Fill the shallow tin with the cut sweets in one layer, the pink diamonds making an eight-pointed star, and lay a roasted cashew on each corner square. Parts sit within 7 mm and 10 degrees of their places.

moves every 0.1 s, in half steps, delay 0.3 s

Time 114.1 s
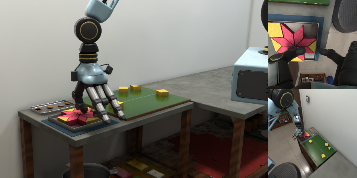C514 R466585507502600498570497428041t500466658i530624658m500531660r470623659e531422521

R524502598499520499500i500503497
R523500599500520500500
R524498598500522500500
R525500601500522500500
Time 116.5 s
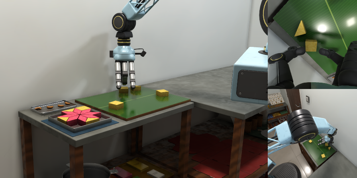C514 R491584613501600496510496401041t500466658i530622659m500531660r470622659e563444558

R499528504
R500522500
R500512497501500501500
hold
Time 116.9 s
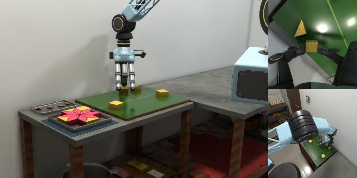C514 R491587613500600496510496401041t500466658i530622659m500531660r470622659e563446559

hold
hold
R500500500t500503499i500502498m500499500r500502498
Rt500506500m500495500
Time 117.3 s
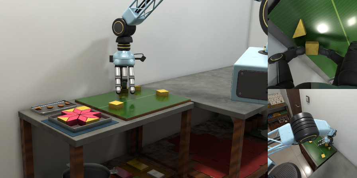C514 R491590613499600496510497401041t500466658i530622659m500531660r470622659e563448560

hold
Rm500495500
Rt500499500m500499500
Rt500501498i500502498m500496498r500502498
R500500500i500499501m500495498r500499501
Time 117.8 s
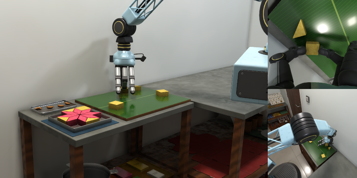C514 R491590613499600497510497401035t500470658i530622660m500528660r470621660e563448560

R500494500t500503498i500497503m500495498r500497502
R500484500i500496503m500494498r500496503
R500468500t500504499i500495504m500494498r500495504
R500458497t500505499i500494504m500493498r500492506
R492458485t500505498i500492506m500492497r500492506
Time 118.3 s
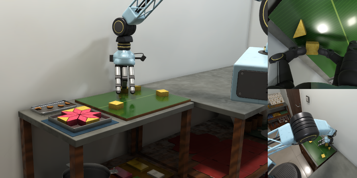C514 R491589613499600497510497401034t500470658i530619662m500527660r470619662e563447559

R480466468i500492505r500493505
R465480444500504500500t500506498i500492505r500494504
R454492423500510500500
R449500410499516499500i500494504r500496502
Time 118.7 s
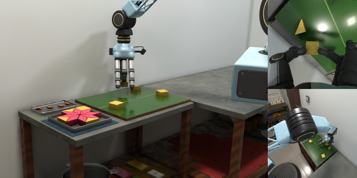C514 R490581611499600497510497401034t500470658i530612668m500527660r470611668e564442557

R449500410499522499500i500494503m500491497r500497502
R448500412499526499500
R446498410500526500500i500498501r500496502
R448498409500526500500i500497501r500499500
